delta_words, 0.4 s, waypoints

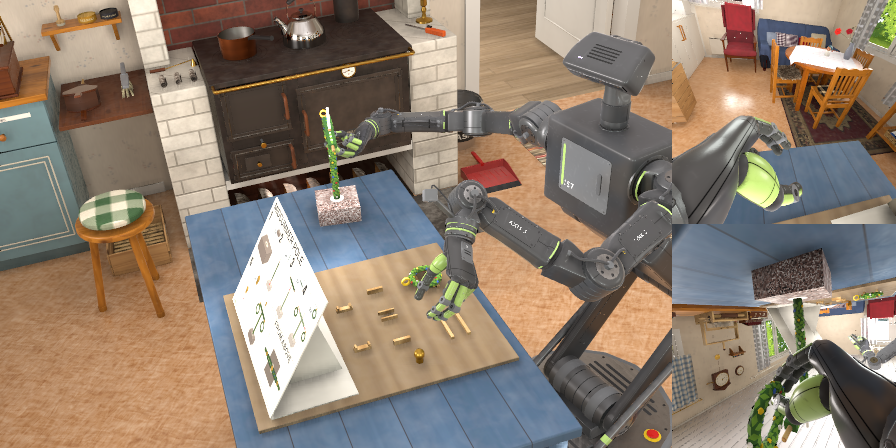R -113 1014 1970, -78 -51 -37, 6 52 -85, 7, tips 15 34 124, 24 56 125, 6 56 125, -10 43 56, -22 41 51. L 87 948 1131, -64 73 -24, -37 -2 93, 46, tips 15 -16 125, 24 -78 126, 6 -78 125, -10 -40 66, -21 -39 59. Base. Camera 1199, -5 55 83, 100 9 0

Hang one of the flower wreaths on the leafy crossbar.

R left 1 near 2 tipaway 0 close 7t501509497i499495498m500497499r500500500l501499501 L left 1 open 1t500500500r500500500l500500500 B500500500
